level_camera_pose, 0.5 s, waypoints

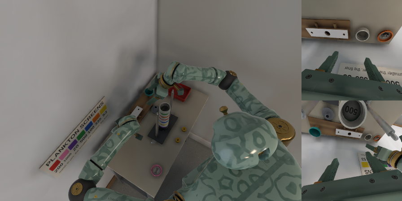R -13 763 532, -53 85 4, -7 0 -100, 75. L -175 897 428, -37 85 37, -70 1 -72, 72. Base. Camera 1051, -1 83 55, 100 1 0
R497691383447585504493500400075 L456724357463585537430501428072 B500500500

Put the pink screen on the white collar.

R493695348448585487523499403075 L447750353465585540425500434072
